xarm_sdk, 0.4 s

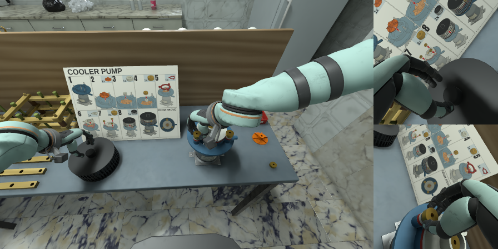R 429 -50 180, 1 0 -100, 80 59 0, 16, tips 12 26 104, 20 55 105, 4 54 104. L 440 330 103, 0 0 -100, -99 17 0, 36, tips 13 -15 104, 20 -63 105, 5 -63 105. Base. Head -2 41. Camera 149 -3 551, 65 -3 -76, -4 -100 1
right.set_servo_cartesian([428.9, -49.6, 180.4, 179.8, 0.3, 126.5])
right.set_gripper_position(166)
right.move_thumb(11.9, 26.0, 103.6)
right.move_index(20.0, 55.0, 104.8)
right.move_middle(4.2, 53.7, 104.0)
left.set_servo_cartesian([440.1, 330.2, 102.8, 179.9, 0.0, -99.8])
left.set_gripper_position(379)
left.move_thumb(13.1, -14.9, 104.0)
left.move_index(20.4, -63.4, 105.2)
left.move_middle(5.0, -63.4, 105.1)
base.move(0.0, 0.0, 0.0)
head.move(-2.3, 41.1)

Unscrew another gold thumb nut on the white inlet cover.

right.set_servo_cartesian([430.0, -48.8, 180.4, 180.2, -0.3, 90.8])
right.set_gripper_position(202)
right.move_thumb(11.6, 24.9, 103.7)
right.move_index(20.1, 57.3, 104.9)
right.move_middle(4.2, 56.2, 104.3)
left.set_servo_cartesian([440.1, 330.5, 102.6, 179.9, 0.1, -99.8])
left.move_thumb(12.9, -14.9, 104.0)
left.move_index(20.3, -64.0, 105.2)
left.move_middle(4.8, -63.1, 104.9)
base.move(0.0, -0.1, 0.0)
